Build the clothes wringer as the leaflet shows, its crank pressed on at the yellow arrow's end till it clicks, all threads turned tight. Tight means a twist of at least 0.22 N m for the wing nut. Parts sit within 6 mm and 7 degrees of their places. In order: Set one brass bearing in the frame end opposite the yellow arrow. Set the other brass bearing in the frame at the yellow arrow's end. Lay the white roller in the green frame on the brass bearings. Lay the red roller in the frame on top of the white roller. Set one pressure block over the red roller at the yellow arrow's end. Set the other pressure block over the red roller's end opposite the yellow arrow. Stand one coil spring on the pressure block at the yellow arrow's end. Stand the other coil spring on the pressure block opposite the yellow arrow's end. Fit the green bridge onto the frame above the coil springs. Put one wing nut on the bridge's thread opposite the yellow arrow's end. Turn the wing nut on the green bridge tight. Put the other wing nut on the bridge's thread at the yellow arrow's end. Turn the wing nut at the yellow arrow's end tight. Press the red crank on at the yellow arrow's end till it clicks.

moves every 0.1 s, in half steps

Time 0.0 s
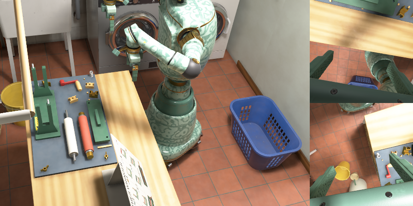C545 R462804694500600499527500404110e472755766 L497802597499600500473500596110e562773577

hold
R502494501 L502494501
R502480501e507480501 L502482501e505480504
R504464501e513462500 L504466501e506460505
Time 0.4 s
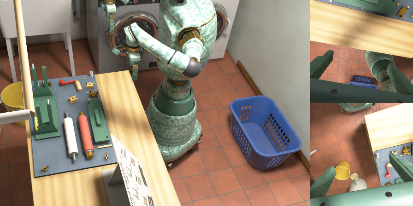C545 R462801694500600499527499404110e472753766 L497800597499600500473500596110e562771577

R504450501e516450500 L504450501499500502500e508448506
R504446501e514450499 L504444501e505444507
R502450501e514450499 L502448501e505444507
R500454500e511452499 L499454502e505446507
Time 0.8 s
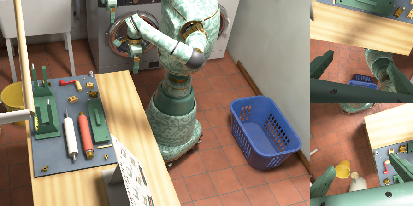C545 R463792694500600500527500404110e475742765 L497790597499600499473500596110e563760579

R499456502e511454499 L500456500e503450505
R500456500e511456499 L500454500e503452505
R500458500e508458499 L500458500e503454505
R500458500e508456499 L500458500e503452505
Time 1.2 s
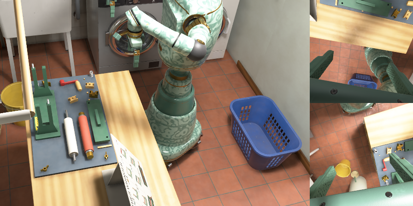C545 R462783694500600499527500404110e477733765 L497781597499600499474501596110e564749580

R499462502e506458499 L500462500e503454503
R500474500e503466500 L500474500e503462503
hold
R500500500
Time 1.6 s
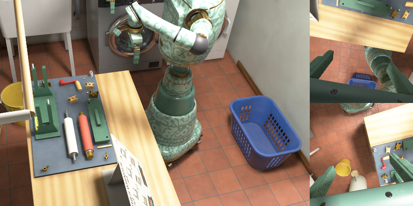C545 R462777694500600499527499404110e478726765 L497776597499600499473501596110e564742580

hold
L499496502
hold
B500500501
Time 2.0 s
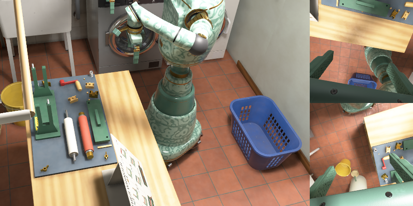C545 R462777694500600500527500404110e478727765 L497775597499600499473500596110e564742580

B501502505
B504506514
B507510524
B509514534
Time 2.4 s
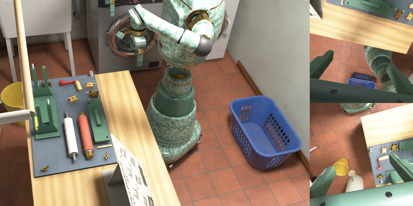C545 R462777686500600499532499405110e476727759 L501775590499600499469501595110e569742578

B511518543
B513521552
B515524559
B517528566
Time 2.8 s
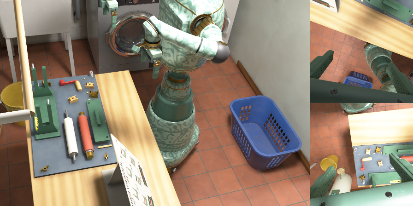C545 R465777659500600499546499411110e468727735 L519775571499600499454501589110e586742569

B518531572
B519532577
B519534581
B520535583
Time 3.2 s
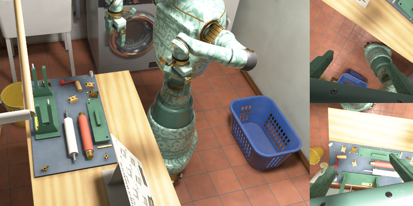C545 R477777621500600500565499424110e462727697 L549775547499600499436501576110e614742561

B521536585
B521536585
B520535584
B520534581
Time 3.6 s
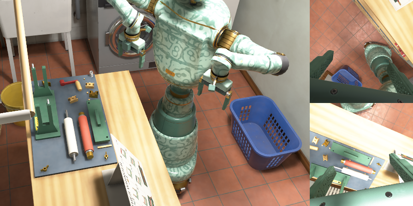C545 R499777584500600500581500442110e466727655 L587776530500600499419500559110e646742559

L503498503500500500500 B519533578
B518531573
B517528567
B515525560
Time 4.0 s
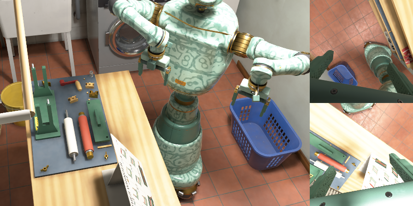C545 R524777558500600500591500460110e478727619 L621776523500600499409500541110e674742564

B513522553
L498496506 B512519545
B510515536
B507511526
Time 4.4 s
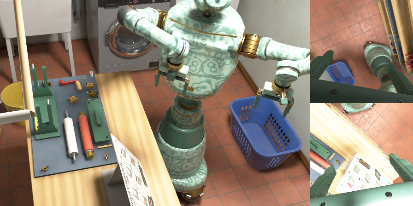C545 R541777545500600500596500471110e489727598 L642776522500600499404500529110e691742570

B504506516
B502502506
B504500501
B510500499
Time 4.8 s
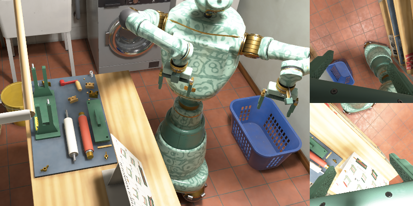C545 R543777543500600499596500473110e492727594 L644775523500600499404500527110e694742571

B516500500
B520500500
B522500500
B521499499
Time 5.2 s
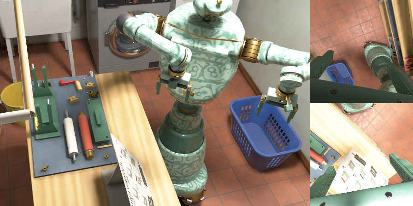C545 R541777535500600500596500473110e489727586 L643775514500600499404500527110e692742564

B518499499
B513500500
hold
hold
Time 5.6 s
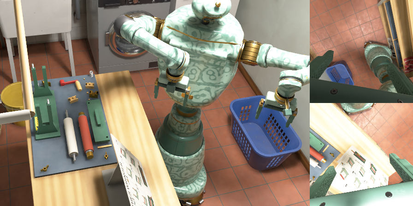C545 R540778530500600500596500473110e488727581 L641776509500600499404500528110e690742559

hold
hold
hold
hold
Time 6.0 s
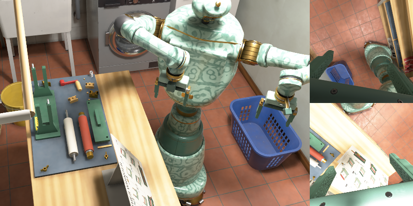C545 R540777530500600500596500473110e488727581 L641775509500600499404500528110e690742559

hold
hold
hold
hold
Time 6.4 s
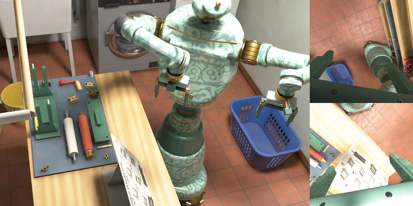C545 R540777531500600500596500473110e488727581 L641775510500600499404500528110e690742559

hold
E495500
E478500
E451501
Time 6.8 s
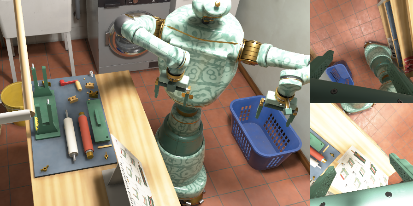C545 R540777531500600500596500473110e488727581 L641775510500600499404500528110e690742559

E418501
E388502
E363502
E345502
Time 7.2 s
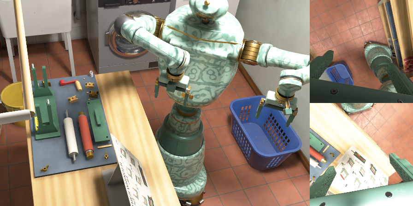C545 R540777531500600500596500473110e488727581 L641775510500600499404500528110e690742559

E336502
E337502
E347502
E366502
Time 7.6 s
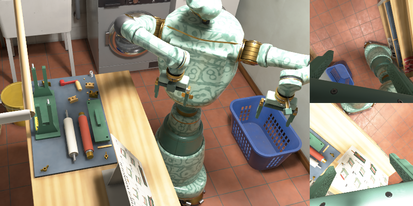C545 R540777531500600500596500473110e488727581 L641775510500600499404500528110e690742559

E393502
E425501
hold
hold
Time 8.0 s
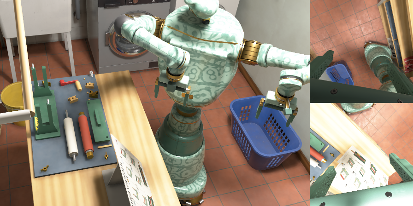C545 R540777531500600500596500473110e488727581 L641775510500600499404500528110e690742559

hold
hold
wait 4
R504500503500500498500
R509502506502500492500
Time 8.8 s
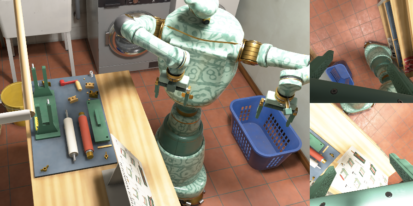C545 R540777531501600500596499473110e488727581 L641775510500600499404500528110e690742559

R519506508505502487500
R526508511508502483500
R534508515509502477500e489518494
R541506519512504470500e483524494
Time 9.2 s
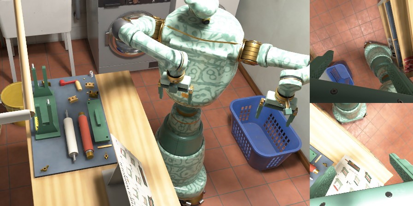C545 R545779533513599504595489471110e486730580 L641775510500600499404500528110e690742559

R549504522516508462500e479534492
R556498526519510457500e475542491
R558490528522512453500e471550492
R561478529525514448500e469556494
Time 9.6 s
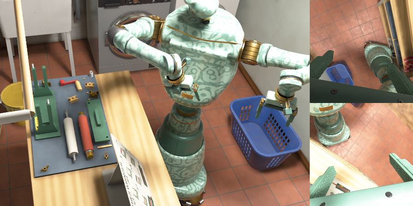C545 R558778538545588516585464461110e481738578 L641775510500600499404500528110e690742559

R560466528530518443500e466560497
R554450525535520438500e465564499
R545434519542524435500e462568505
R531420510548528432500
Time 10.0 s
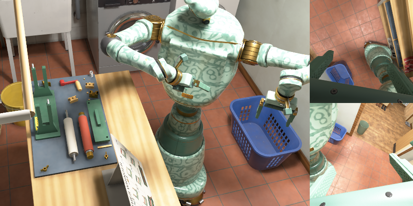C545 R568767543580554525556446437110e474751578 L641775510500600499404500528110e690742559

R514408501555530432500
R492398488561532429500
R467394473568532428500
R437396457574532427500e463582533
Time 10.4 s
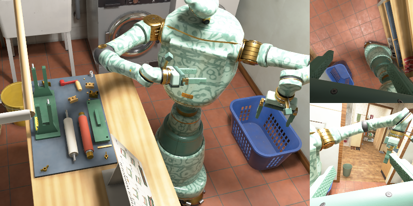C545 R565746539599499515514463408110e467768582 L641775510500600499404500528110e690742559

R408404442581530425500
R382420429587528424500
R357444422591524425500
R337470418595520423500
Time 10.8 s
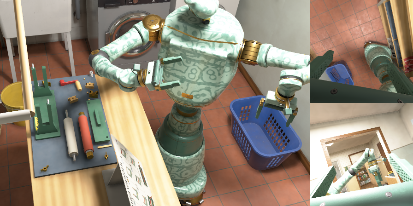C545 R543733527587454486492515402110e459784592 L641775510500600499404500528110e690742559

R323500419596516422500
R317532426596512420500
R317564438596508420500
R324590454596504420500
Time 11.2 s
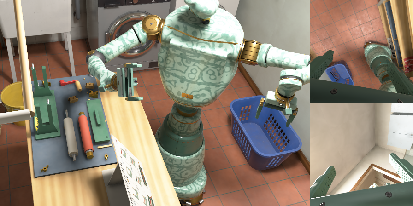C545 R506738512552440440511575435110e453797608 L641775510500600499404500528110e690742559

R340610474594500419500
R360624494592496421500
R383632513589496422500
R404636531587496424500e490512590
